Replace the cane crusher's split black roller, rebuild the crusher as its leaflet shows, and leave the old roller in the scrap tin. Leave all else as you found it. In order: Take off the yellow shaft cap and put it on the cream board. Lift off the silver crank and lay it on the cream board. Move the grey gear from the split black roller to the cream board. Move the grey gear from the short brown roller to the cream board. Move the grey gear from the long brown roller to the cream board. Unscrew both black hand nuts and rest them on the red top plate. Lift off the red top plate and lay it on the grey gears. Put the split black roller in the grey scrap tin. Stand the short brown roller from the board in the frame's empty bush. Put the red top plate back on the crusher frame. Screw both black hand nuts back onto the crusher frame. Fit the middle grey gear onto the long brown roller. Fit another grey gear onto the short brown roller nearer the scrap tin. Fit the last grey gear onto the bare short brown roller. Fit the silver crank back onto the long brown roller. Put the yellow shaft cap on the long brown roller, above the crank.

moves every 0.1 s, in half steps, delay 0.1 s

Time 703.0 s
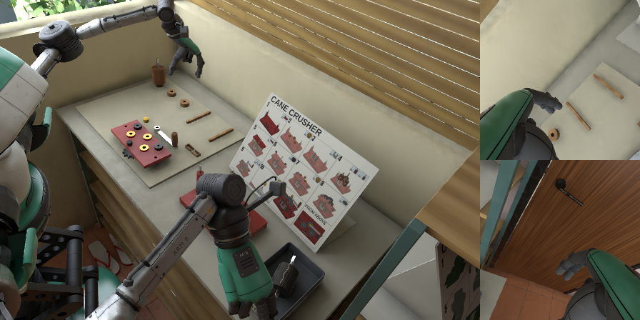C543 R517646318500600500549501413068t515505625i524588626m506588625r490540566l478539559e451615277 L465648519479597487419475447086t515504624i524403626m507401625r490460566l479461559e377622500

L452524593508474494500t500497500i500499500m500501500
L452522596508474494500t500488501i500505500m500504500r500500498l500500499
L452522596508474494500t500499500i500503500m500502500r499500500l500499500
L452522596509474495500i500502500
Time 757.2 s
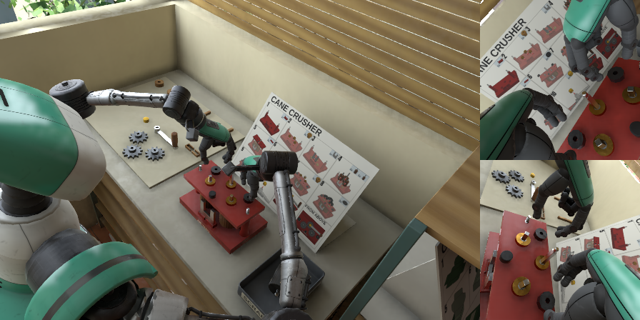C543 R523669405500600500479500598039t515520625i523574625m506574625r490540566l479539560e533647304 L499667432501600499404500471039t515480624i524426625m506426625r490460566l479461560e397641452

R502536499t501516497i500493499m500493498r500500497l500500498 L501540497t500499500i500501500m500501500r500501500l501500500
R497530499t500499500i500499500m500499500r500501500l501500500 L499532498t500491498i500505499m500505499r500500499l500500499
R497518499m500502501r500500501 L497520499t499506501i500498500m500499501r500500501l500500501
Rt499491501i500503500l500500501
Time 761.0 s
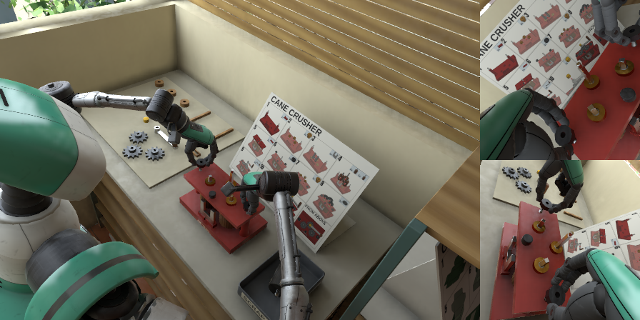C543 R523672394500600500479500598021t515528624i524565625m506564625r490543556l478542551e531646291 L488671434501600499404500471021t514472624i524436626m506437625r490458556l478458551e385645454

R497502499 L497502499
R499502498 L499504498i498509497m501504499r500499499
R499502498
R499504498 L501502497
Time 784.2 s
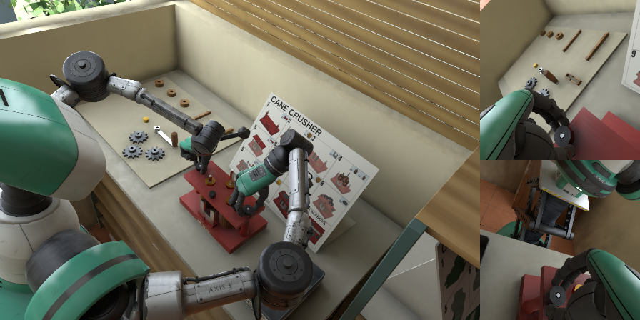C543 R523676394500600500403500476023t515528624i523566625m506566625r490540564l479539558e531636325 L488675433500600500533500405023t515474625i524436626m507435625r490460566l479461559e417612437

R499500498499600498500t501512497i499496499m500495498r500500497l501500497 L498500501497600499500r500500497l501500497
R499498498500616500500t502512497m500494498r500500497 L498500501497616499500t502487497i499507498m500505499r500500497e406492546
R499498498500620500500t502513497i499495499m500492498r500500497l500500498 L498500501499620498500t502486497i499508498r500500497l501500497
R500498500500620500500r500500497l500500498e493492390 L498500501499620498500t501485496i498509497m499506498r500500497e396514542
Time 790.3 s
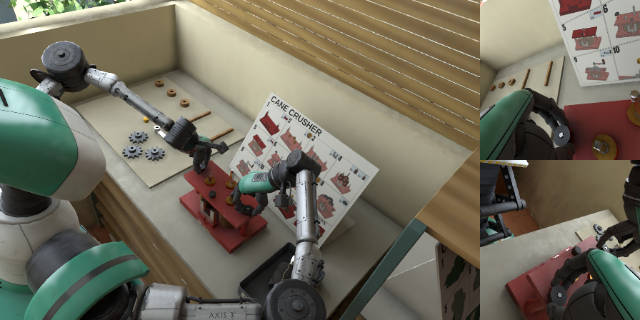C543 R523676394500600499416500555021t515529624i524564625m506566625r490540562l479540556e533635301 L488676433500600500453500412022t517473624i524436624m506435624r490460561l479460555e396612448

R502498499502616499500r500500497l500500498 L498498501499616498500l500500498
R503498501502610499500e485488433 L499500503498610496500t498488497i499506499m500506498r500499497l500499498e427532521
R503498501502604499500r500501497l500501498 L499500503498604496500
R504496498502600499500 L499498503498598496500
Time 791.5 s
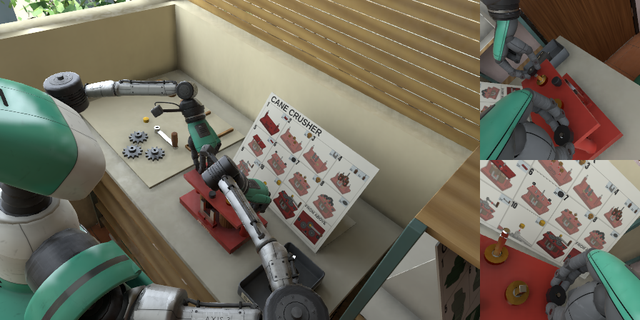C543 R522676394499600500592501540021t516528624i524564625m506565625r490543556l478541551e532628305 L487675433500600500452500588021t517472624i524435625m506435625r490458556l478459551e396637453

R501498497499538498500 L504496498500540500500
Rt499514496i499495499m500493497
hold
Lt496488496r500499500
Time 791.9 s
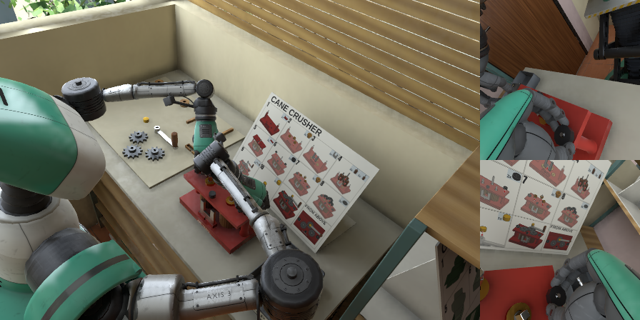C543 R523676394500600501600500503021t515528624i524563625m507565625r490543556l478541551e532626316 L487675433500600499488501599022t517472624i524435625m506435625r490458556l478459551e406637449

Rt499508498i499497499m500495498 Lt498493498i500504499m500504499
Rt500501500i500499500m500499500 L504498498500498500500t500499500i500501500m500501500r500501500
R503500496500490500500t500499500i500501500m500501500 L504498498500490500500t500501500i500499500m500499500r500501500
R501500497500476500500t500499500i500502500m500502500 L502498499500478500500t500501500i499498500m500498500
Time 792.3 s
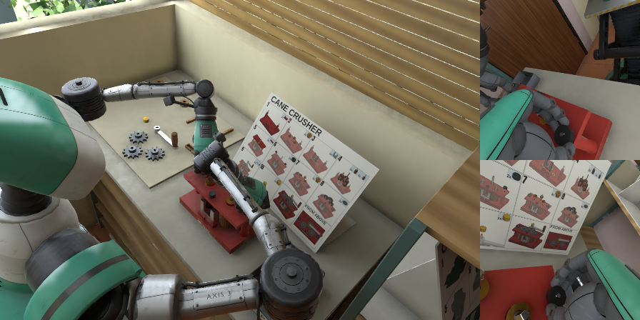C543 R523676394500600500600500504023t515526625i524564625m507565626r490543556l478541551e532626315 L487675433500600499487501599023t518473624i524435626m506434625r490458556l478459551e406637449

R501500497498454501500t499499500i500502500m500502500 L499498498500456500500t499502500i500498500m500498500
R499500498498420501500t499499500i500503500m500503500 L500500500500422500500t500502500i500497500m500497500e425494524
R499498498500394500500t499494499i500508500m500507500r500498502l500499502 L498500501501396502500t499507500i500493500m500493500r500501502l500501502
R498498496503382501500t499491499i500510500m500509500r500499504l500499503 L497498499500384500500t499508500i500492500m500492500r500501504l500501503
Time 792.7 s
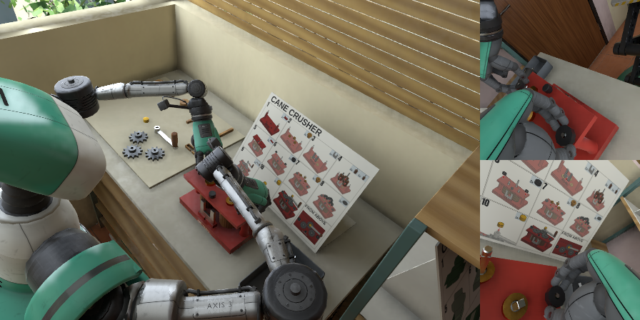C543 R523677394500600499591501542029t515524625i524567625m507568625r490543556l478541551e532628302 L488676433500600500450500586029t517476624i524431626m506431625r490458556l478459551e394636453

R498498496503384501500t500493500r500498507l501498506 L496498497500386500500t498506500l501502506e420466511
R499498498503390501500t500498500l500500504 L499498498499392498500i500497500m500497500r500501506l500500504
R500498500503394501500r500500504l500500502e489510449 L500500500499398498500l500500502
R502498499503396501500r500500502l500500502 L500500500500400500500r500500504l500500502
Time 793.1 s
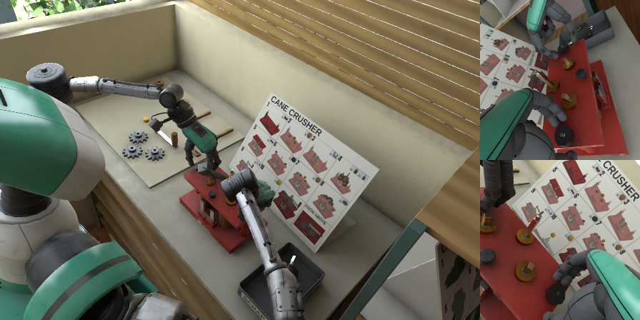C543 R523677394500600498536502593044t515517624i524576625m507576626r490541563l478540556e530632288 L487675433500600499404500526043t516483624i524424626m506424625r490460562l478460556e381629454

R502496499504398503500r500500502 L499500498501400502500r500500502e507474496
R500496500504396503500 L499498498503398501500r500500502
R501498502504392503500r500500502l501500501 L500498500503392501500l500500502
R499498503504386503500r500499501l501500501 L501498502503386501500
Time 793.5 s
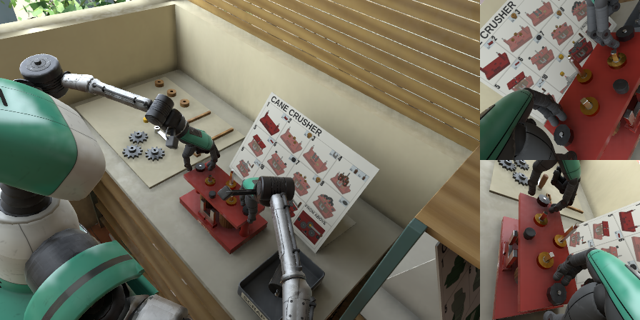C543 R523676393500600498466501594044t515517624i524576625m507577626r490541565l478540558e531634291 L487675433500600499409500458044t515483624i524424626m506424625r490460566l478460558e386624453

R499498503504382503500e514504586 L503500501501382502500l501500501
R499498503503380501500l500499501 L503500501502380504500e607470463
R501498502503378501500 L500498500502378504500
R498500501501378502500 L499498498503378505500e605464442
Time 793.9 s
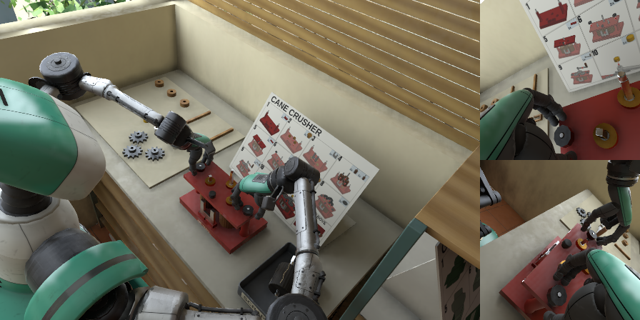C543 R523676394500600500408500540044t515517624i524576625m507577626r490540566l479539559e533635310 L488676433501600498468499405044t515483624i524424626m506424625r490460566l479460559e405619447

R499500503501378502500 L499498498503380505500
R499498503500396500500 L499494498504396503500
R498500501500440500500 L498500496502438504500e545476460
R498498501499478498500
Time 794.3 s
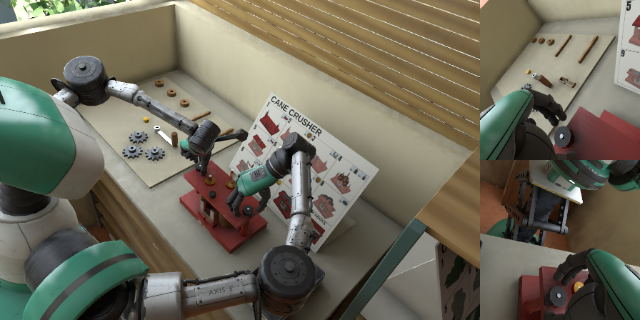C543 R523676394499600500406499466044t515517624i524576625m507577626r490540566l479539559e530635327 L487676432501600499542499409044t515483624i524424626m506424625r490460566l479460559e419616438

R499498498
hold
hold
R501500502
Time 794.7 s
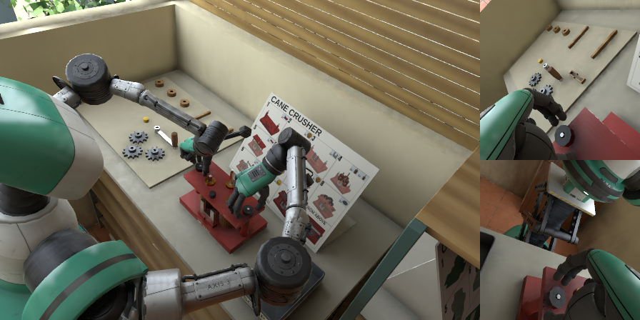C543 R523676394500600500407500462044t515517624i524576625m507577626r490540566l479539560e530634327 L487675432500600500546500411044t515483624i524424626m506424625r490460566l479460559e420613436

hold
R501500502 L500498500
hold
hold
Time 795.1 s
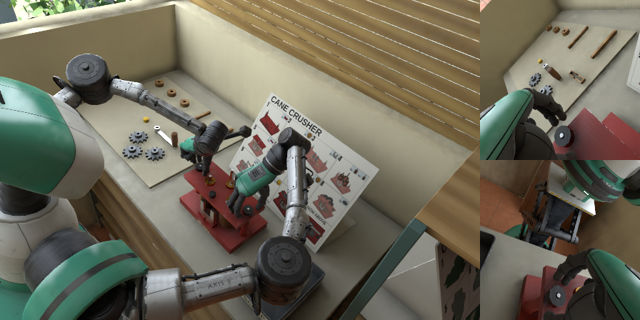C543 R523676394500600500407500462044t515517624i524576625m507577626r490540566l479539560e530634328 L488675432500600500545500411044t515483624i524424626m506424625r490460566l479460559e420613436

hold
R499500498500502500500t500504500i500495500m499495500 L500500500t500495500i500505500m500505500
Rt500510500i500490500m499489500 L500500500500502500500t500490500i500511500m500510500
R500500500500506500500t500512500i500488500m500488500 L500502500500506500500t500488500i500513500m500512500
R500498500500510500500t500511500m500489500 L499502498500510500500t500489500i500508500m500511500
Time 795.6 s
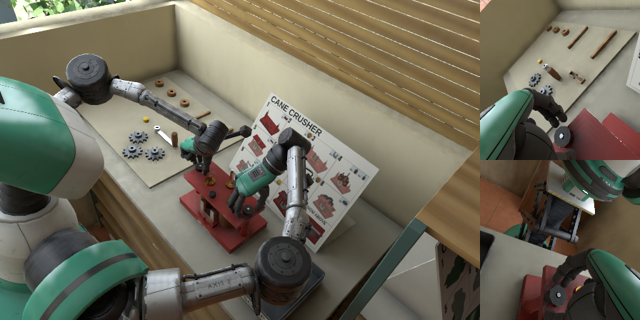C543 R523676394500600500407500463030t515524624i524569626m506569626r490540566l479539559e530635327 L488675433500600500545500411030t515476625i524432626m506431626r490460566l479460559e420613436

R500498500500518500500t500503500i500494500m500494500 L497500499499518498500t500496500i500506500m500506500
R499500498500530500500t501502499i499497499m500498498 L498502501499530498500t500496498i499502499m500502498r500500499
R500500500500564500500t502508497i499495498m500496497r500501498l500501498e514498445 L498502501498564501500t500491497i499505498m499504497r500500497l500500498
R502500499500596500500t503514496i498494498m500494497r500500497l501500497 L500502500500596500500t499485496i499506498m499506497e432484534
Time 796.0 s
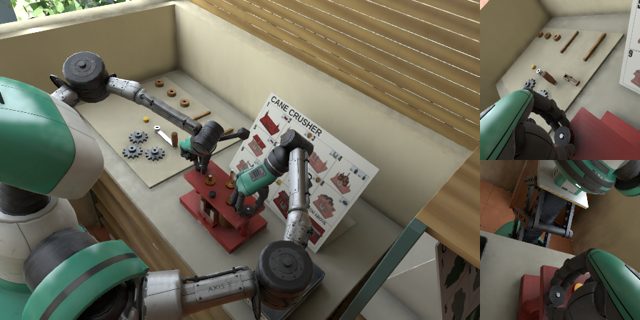C543 R523676394500600500403500475023t514526625i525564626m506565626r490540566l479539560e531635325 L488676433501600499533499406022t517474625i524437626m507435626r490460566l479460559e417613438

R501498497500616500500r500500497l501501497 L498500501499616498500t499486496r500500497l500500497
R501498497502620499500i499493498r500500497l501501497 L496498502499620498500t498486496m500506498r500500497e395496545
R499498498502622499500m499493497r500500497 L496500502499620498500r500500497l501499498
R499498498500620500500r500500497l500500498e486490398 L496500502499620498500r500500497l501499498e396524535
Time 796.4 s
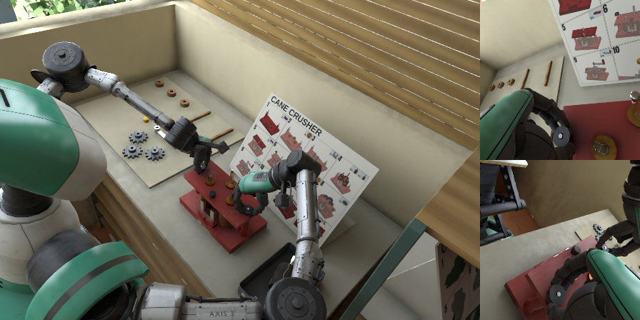C543 R523676394500600500416500555022t514528624i524565626m506565625r490540562l479540555e533635301 L488676433500600499453499412020t517472624i524438625m506436625r490460562l479460556e396612448

R500498500500614500500i498492498r500500497l500500498 L496500502499616498500
R502498499502608499500 L497500504499610498500i499506498r500499497l500500498
R501498497502602499500r500501498l500501498 L497500504498602496500
R500498500502598499500 L498500505498596496500t497487497l500500498
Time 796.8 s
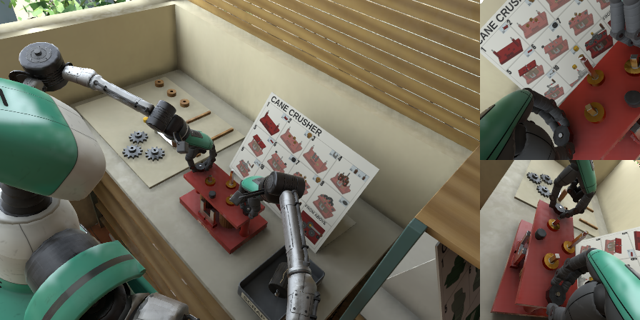C543 R523677394499600499470501596021t515528624i524565626m506564625r490540559l479540553e531633290 L488676433499600500407499463020t517472624i524437626m506435625r490460559l479459554e384617452

R500498500501596497500 L500500504499592498500r499499498l500499498
R500498500499596498500t501511497r499501498l500501499e503482519 L502498504499594498500e513568511
R501498502499598498500 L502498504497598499500
R501498502499606498500 L501500506497606499500t496487496r500498499
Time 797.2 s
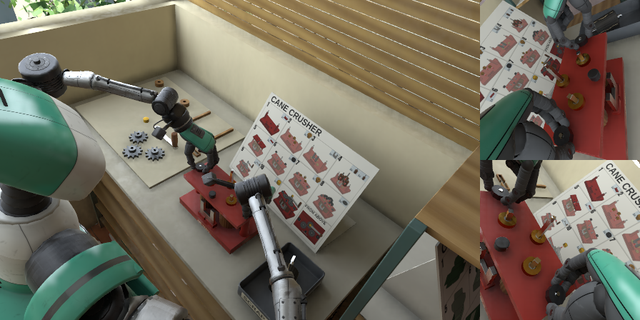C543 R523677394499600500536500593021t515528624i524565626m505564625r490541557l478541552e530632288 L487676433500600501404499528020t517472624i524437625m506435625r490459557l478459551e382627454

R501498502499614498500m501495499r500502499e513476593 L502498504499614498500
R501500502499618498500 L504498503499620498500
R501500502499618498500e500476618 L504498503497620499500
R501500502499588498500 L505498502497588499500
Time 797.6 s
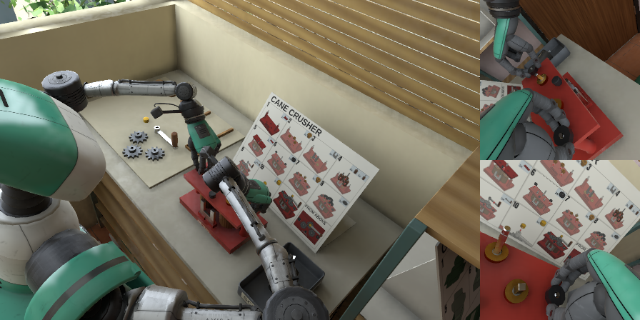C543 R523677394499600501595500532022t514527624i524564626m506564625r490543556l478542551e532626310 L487676433500600501460500592020t517472624i524437625m506435625r490457556l478458551e401637451

R501498502497544499500 L504496500498542501500
Rt503514497i499494498 L504498500
L504498500500502500500
hold
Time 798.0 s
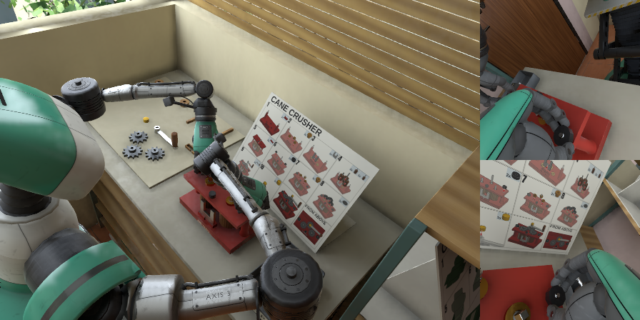C543 R523677394500600500600500503022t514527624i524564625m506564625r490543556l478542551e532625316 L487676433500600499488501599020t517471624i524437625m506435625r490457556l478458551e406637449

hold
R503500501500498500500t502509498i499496499m500497499 L504498500500498500500t497492498i499505499m500505499
R503500501500494500500t501502500i500499500m500499500 L504498500500494500500t499498500i500501500m500501500
R500500500500482500500t500499500i500501500m500501500 L504498500500482500500t500501500i500499500m500499500
